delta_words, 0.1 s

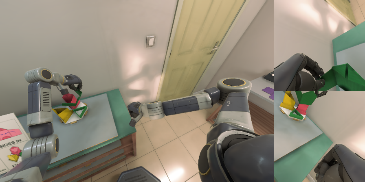R -28 529 318, -11 99 7, -66 -12 74, 0, tips 21 44 81, 17 48 125, 6 44 74, -10 40 66, -22 39 59. L -405 435 467, -30 93 22, -58 1 -81, 0, tips 15 -41 124, 23 -54 125, 6 -52 125, -10 -42 56, -22 -42 51. Base. Camera 674, 0 70 72, 100 0 0

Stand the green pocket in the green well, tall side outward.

R right 0t500500500i500500500m500500500r500500501l500500500 L left 27 down 12 away 18 tipnear 1 tipright 9t502486494i499507497m499507496r500500500l501500500 B500500500
